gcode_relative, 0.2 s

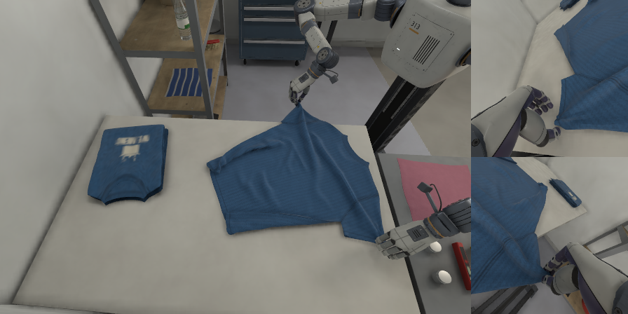R 488 -185 841, -1 0 -100, 98 -19 -1, 1, tips 16 36 124, 22 53 126, 6 53 126, -12 47 122, -27 49 110. L 619 475 846, 0 0 -100, -98 19 0, 40, tips 15 -19 124, 21 -75 125, 4 -75 126, -12 -74 121, -27 -76 109. Base. Camera 1121 407 1641, -24 -48 -84, -88 48 -2

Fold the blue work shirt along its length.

T1 G91 G1 X0.0 Y0.0 Z0.0 A0.0 B0.0 C0.0 S0.0
T2 G91 G1 X0.0 Y0.1 Z13.8 A0.0 B0.0 C0.0 S40.2
